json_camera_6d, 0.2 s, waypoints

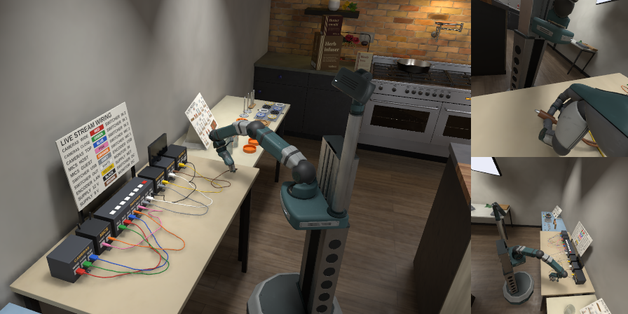R -14 86 2266, 26 77 58, 31 50 -81, 1, tips 17 34 106, 19 57 108, 7 45 63. Base. Camera 2043, 3 -88 -48
{"arm": {"position": [-0.014, 0.086, 2.266], "rotation": [0.914, -0.390, 0.109, 0.310, 0.502, -0.808], "gripper": 0.001, "thumb": [0.017, 0.034, 0.106], "index": [0.019, 0.057, 0.108], "middle": [0.007, 0.045, 0.063]}, "base": [0.000, 0.000, 0.000]}

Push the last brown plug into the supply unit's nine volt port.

{"arm": {"position": [-0.018, 0.062, 2.256], "rotation": [0.920, -0.348, -0.180, 0.093, 0.641, -0.762], "gripper": 0.000, "thumb": [0.018, 0.041, 0.102], "index": [0.020, 0.049, 0.104], "middle": [0.007, 0.045, 0.063]}, "base": [0.000, 0.000, 0.000]}
